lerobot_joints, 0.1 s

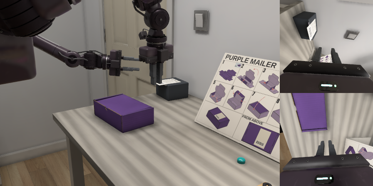R joints 120 26 -127 95 -61 23 -106, 527 -134 1015, 3 4 -100, 99 -12 3, 13. L joints 68 52 -102 85 24 10 -10, 677 139 1011, 74 -67 -10, 10 -3 99, 32. Torso joints 771. Base. Camera -151 -822 1269, 63 72 -30, 75 -66 -2
{"right_j1.pos": 119.5, "right_j2.pos": 26.0, "right_j3.pos": -127.2, "right_j4.pos": 95.0, "right_j5.pos": -61.0, "right_j6.pos": 23.2, "right_j7.pos": -106.1, "right_grip.pos": 12, "left_j1.pos": 67.5, "left_j2.pos": 52.4, "left_j3.pos": -102.0, "left_j4.pos": 85.2, "left_j5.pos": 23.5, "left_j6.pos": 9.7, "left_j7.pos": -10.1, "left_grip.pos": 29, "t1.pos": 770.6, "forward.pos": 0.0, "left.pos": 0.0, "turn_left.pos": 0.0}

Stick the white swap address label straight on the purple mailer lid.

{"right_j1.pos": 120.0, "right_j2.pos": 26.5, "right_j3.pos": -126.9, "right_j4.pos": 96.2, "right_j5.pos": -61.2, "right_j6.pos": 22.8, "right_j7.pos": -105.5, "right_grip.pos": 12, "left_j1.pos": 67.6, "left_j2.pos": 53.2, "left_j3.pos": -102.1, "left_j4.pos": 86.4, "left_j5.pos": 23.7, "left_j6.pos": 9.4, "left_j7.pos": -10.5, "left_grip.pos": 29, "t1.pos": 770.6, "forward.pos": 34.2, "left.pos": -6.3, "turn_left.pos": 0.1}
